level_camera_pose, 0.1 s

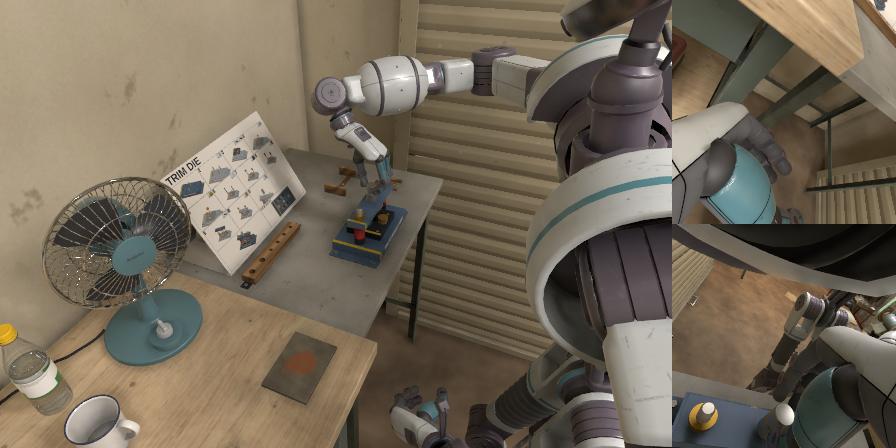R 69 665 1013, 3 100 -3, 72 -4 -69, 28, tips 21 34 153, 33 82 154, 9 82 154. L 166 917 546, 47 39 79, 84 -49 -25, 40, tips 21 -27 153, 30 -88 155, 6 -88 154. Base. Camera 1695, -2 62 78, 100 4 0
R517666503503600497572496431028t500500500i500500500m500500500 L542729387547539579584451475040t500500500i500500500m500500500 B500500500

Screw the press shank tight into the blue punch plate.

R517666504503600497570496429019t500506500i500496501m500496501 Lt499500500
